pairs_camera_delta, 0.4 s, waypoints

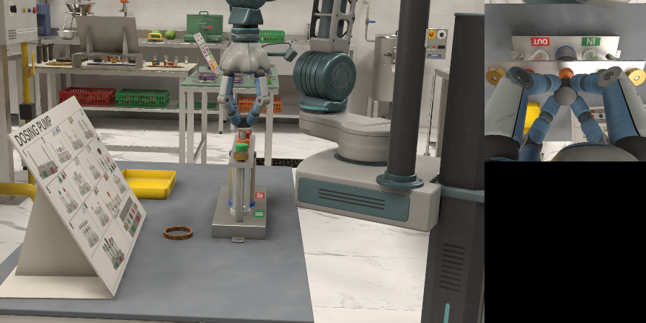R 4 -97 1393, -2 97 24, -74 15 -66, 25, tips 0 -21 156, 22 0 156, 0 23 157, -22 0 157. Base. Camera 463, 3 -97 -24

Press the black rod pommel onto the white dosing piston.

position x=+0 y=+4 z=+0 rotation rx=+0.0 ry=+0.0 rz=-0.1 grip=-15 thumb thumb_x=+0 thumb_y=+21 thumb_z=-11 index index_x=-33 index_y=+2 index_z=-21 middle middle_x=+0 middle_y=-36 middle_z=-23 ring ring_x=+34 ring_y=+2 ring_z=-23 | base forward=+0 left=+0 turn_left=+0.0
